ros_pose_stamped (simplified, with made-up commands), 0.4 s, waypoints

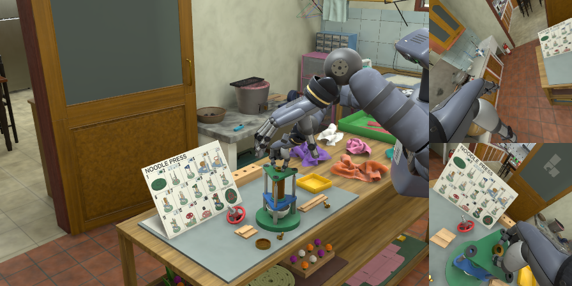R 512 -162 242, 3 -2 -100, 85 -52 4, 12, tips 15 28 124, 15 66 125, 6 44 64, -10 41 58, -21 40 52. L 415 475 580, 0 0 -100, -100 0 0, 96, tips 15 12 123, 21 -106 124, 4 -106 125, -13 -107 122, -28 -104 102. Base. Camera 317 1412 978, 25 -89 -37, -97 -26 -3
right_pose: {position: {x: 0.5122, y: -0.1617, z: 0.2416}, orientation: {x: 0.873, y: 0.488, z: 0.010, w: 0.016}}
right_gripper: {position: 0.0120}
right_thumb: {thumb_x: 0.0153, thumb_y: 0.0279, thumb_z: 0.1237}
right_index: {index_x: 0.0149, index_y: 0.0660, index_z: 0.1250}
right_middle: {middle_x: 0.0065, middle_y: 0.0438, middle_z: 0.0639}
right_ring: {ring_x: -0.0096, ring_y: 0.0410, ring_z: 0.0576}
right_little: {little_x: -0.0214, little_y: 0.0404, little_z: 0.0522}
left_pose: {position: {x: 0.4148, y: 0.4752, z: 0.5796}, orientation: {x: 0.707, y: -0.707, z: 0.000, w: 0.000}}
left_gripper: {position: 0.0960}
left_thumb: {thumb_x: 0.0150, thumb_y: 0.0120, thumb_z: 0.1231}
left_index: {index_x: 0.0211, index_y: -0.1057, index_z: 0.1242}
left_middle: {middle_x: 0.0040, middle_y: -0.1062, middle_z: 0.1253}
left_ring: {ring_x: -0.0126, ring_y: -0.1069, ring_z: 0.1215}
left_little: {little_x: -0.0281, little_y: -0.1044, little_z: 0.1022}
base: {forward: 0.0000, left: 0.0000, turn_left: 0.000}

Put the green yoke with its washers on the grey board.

right_pose: {position: {x: 0.5121, y: -0.1617, z: 0.2480}, orientation: {x: 0.873, y: 0.488, z: 0.010, w: 0.016}}
right_gripper: {position: 0.0000}
right_thumb: {thumb_x: 0.0163, thumb_y: 0.0399, thumb_z: 0.1207}
right_index: {index_x: 0.0165, index_y: 0.0540, index_z: 0.1220}
right_middle: {middle_x: 0.0065, middle_y: 0.0455, middle_z: 0.0623}
right_ring: {ring_x: -0.0106, ring_y: 0.0424, ring_z: 0.0558}
right_little: {little_x: -0.0215, little_y: 0.0417, little_z: 0.0508}
left_pose: {position: {x: 0.4145, y: 0.4753, z: 0.5790}, orientation: {x: 0.707, y: -0.707, z: 0.000, w: 0.000}}
base: {forward: -0.0001, left: 0.0000, turn_left: 0.000}
